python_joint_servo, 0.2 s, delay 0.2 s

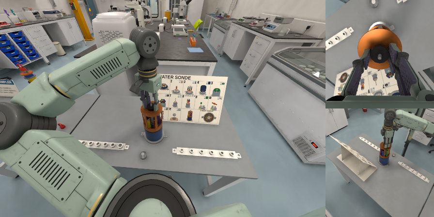R joints -54 106 62 118 62 106 155, 589 -55 249, 0 0 -100, 73 68 0, 38. Torso joints 609. Base. Camera 235 -20 581, 68 -17 -71, -24 -97 0
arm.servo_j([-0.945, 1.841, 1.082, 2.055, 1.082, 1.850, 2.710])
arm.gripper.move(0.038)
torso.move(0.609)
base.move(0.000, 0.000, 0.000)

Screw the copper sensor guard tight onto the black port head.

arm.servo_j([-0.948, 1.846, 1.085, 2.055, 1.080, 1.845, 2.684])
arm.gripper.move(0.050)
